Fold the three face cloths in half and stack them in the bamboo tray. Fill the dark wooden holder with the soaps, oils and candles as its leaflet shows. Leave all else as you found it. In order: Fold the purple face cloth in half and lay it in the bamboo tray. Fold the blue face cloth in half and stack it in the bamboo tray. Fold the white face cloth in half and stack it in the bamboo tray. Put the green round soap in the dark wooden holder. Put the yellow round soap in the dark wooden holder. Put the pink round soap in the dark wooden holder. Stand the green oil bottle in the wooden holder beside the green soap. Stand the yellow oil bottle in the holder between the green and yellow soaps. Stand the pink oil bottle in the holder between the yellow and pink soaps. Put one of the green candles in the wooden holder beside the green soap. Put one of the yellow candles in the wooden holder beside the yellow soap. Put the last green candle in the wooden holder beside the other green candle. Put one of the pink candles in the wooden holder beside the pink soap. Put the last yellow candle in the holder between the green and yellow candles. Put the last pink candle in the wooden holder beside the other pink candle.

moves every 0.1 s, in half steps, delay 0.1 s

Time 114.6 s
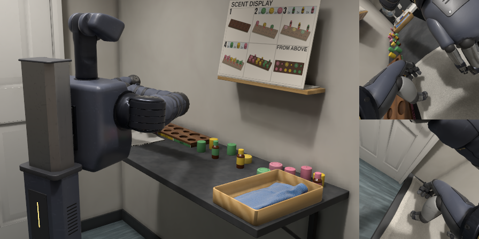C513 R424618696500600501446499584052t515514624i521580625m504580625r487581622l472582610e499573622 L457618717501600499445501584052t515487624i521420625m504420625r487419622l472417609e391574685

R500518500 L501518503
R500518500500500500500 L500516500
R500516500 L500516500500502500500
R500514500 L500516500
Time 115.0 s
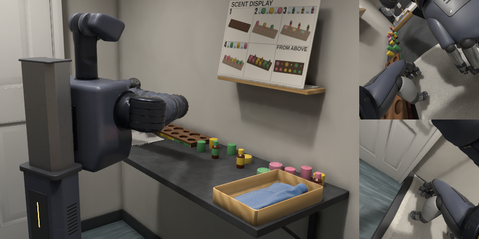C513 R424623697500600501446499584052t515514624i521580625m504580625r487581622l472582610e498575622 L457623718500600499446501584052t515487624i521420625m504420625r487419622l472417609e393576685

R500514500 L501516498
R501514498 L501514498
R499512497 L500512500
R500512500 L500510500
